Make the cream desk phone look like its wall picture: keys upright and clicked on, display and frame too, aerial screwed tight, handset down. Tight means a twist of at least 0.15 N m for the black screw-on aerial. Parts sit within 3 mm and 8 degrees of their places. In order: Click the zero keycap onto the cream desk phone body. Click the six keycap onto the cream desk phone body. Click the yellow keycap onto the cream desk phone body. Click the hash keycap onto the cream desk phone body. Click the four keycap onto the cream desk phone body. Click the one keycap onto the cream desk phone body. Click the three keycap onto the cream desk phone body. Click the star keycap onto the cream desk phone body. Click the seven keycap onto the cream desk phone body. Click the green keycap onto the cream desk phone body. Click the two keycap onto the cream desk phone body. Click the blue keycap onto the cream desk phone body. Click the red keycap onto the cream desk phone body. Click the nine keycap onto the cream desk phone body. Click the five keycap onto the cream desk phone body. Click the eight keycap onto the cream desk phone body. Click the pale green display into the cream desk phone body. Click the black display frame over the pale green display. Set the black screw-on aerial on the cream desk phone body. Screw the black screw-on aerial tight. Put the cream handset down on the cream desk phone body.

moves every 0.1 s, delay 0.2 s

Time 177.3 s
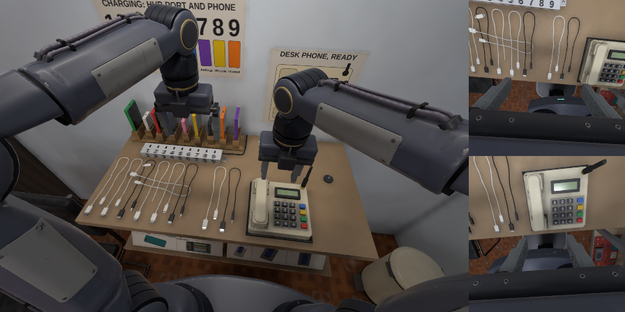C549 R527607324500600500599500487060e565534257 L473591345500600500599500488110e434537278

hold
hold
R500499499
hold
hold
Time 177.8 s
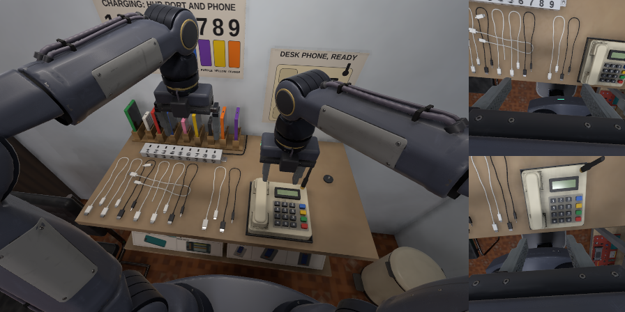C549 R527607323500600500599500487060e566534256 L473591345500600500599500488110e434537278

hold
hold
hold
hold
hold
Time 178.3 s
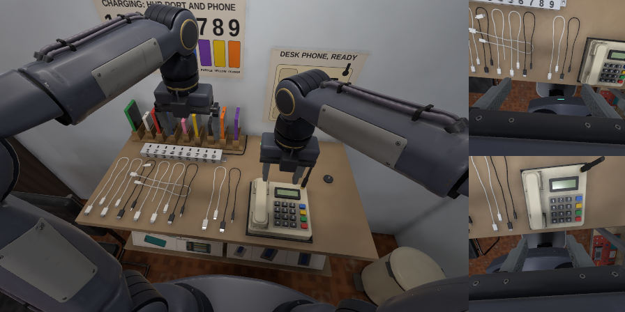C549 R527607323500600500599500487060e566534256 L473591345500600500599500488110e434537278

done
